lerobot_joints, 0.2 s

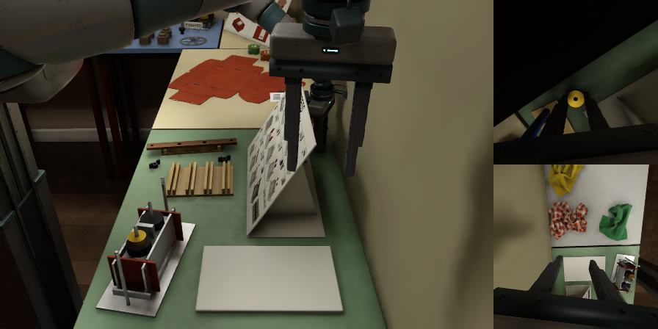R joints 110 54 -100 91 -78 96 -46, 626 -397 449, 0 0 -100, -99 13 0, 60. L joints 77 33 -121 56 100 -51 2, 713 378 21, 5 2 -100, -37 -93 -4, 35. Torso joints 925. Base. Camera 567 -885 758, -6 84 -54, 100 6 -1
{"right_j1.pos": 110.0, "right_j2.pos": 54.4, "right_j3.pos": -100.2, "right_j4.pos": 91.2, "right_j5.pos": -78.5, "right_j6.pos": 95.5, "right_j7.pos": -46.2, "right_grip.pos": 47, "left_j1.pos": 77.0, "left_j2.pos": 32.8, "left_j3.pos": -120.6, "left_j4.pos": 56.4, "left_j5.pos": 99.9, "left_j6.pos": -50.5, "left_j7.pos": 2.3, "left_grip.pos": 27, "t1.pos": 925.2, "forward.pos": 0.0, "left.pos": 0.0, "turn_left.pos": 0.0}

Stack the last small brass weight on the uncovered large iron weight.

{"right_j1.pos": 110.1, "right_j2.pos": 54.5, "right_j3.pos": -100.2, "right_j4.pos": 91.3, "right_j5.pos": -78.4, "right_j6.pos": 95.6, "right_j7.pos": -46.2, "right_grip.pos": 47, "left_j1.pos": 81.7, "left_j2.pos": 34.7, "left_j3.pos": -122.8, "left_j4.pos": 61.9, "left_j5.pos": 100.0, "left_j6.pos": -51.6, "left_j7.pos": 4.9, "left_grip.pos": 24, "t1.pos": 924.7, "forward.pos": 0.0, "left.pos": 0.0, "turn_left.pos": 0.0}
